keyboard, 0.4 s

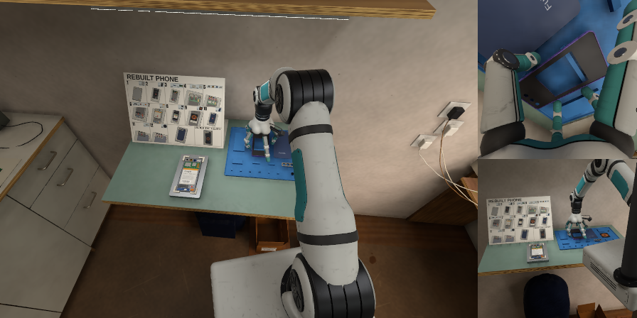R 95 794 705, 0 100 0, -100 0 9, 94, tips 0 -55 146, 113 -37 129, 32 45 146, -32 44 146, -113 -36 129. Base. Camera 817, 0 80 61, 100 0 0

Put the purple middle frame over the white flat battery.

> x16 thumb 0 8 0 middle -4 -6 0 ring 4 -6 0
